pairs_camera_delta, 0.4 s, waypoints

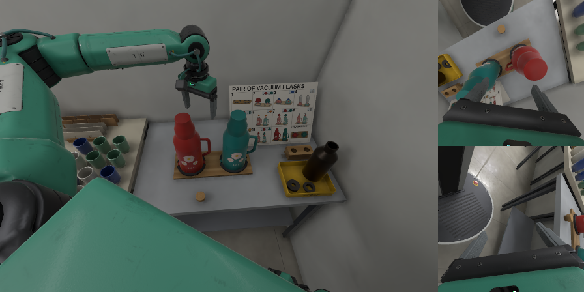R 130 444 598, -68 21 71, -44 -89 -15, 110. L -65 -126 631, 0 64 77, -86 -39 32, 94. Base. Head 27 50. Camera 738, 0 -64 -77

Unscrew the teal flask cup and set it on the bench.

R: position x=+0 y=+0 z=+0 rotation rx=+0.1 ry=-0.1 rz=+0.0 | L: position x=+138 y=-1 z=+8 rotation rx=-0.1 ry=+14.6 rz=+17.4 | base forward=+0 left=+0 turn_left=+0.0
